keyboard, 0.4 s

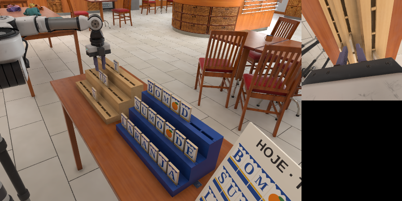R -250 421 996, 0 100 0, 82 0 57, 26. Base. Camera 592, 1 52 85, 100 -2 0

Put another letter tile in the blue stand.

> f45 x26
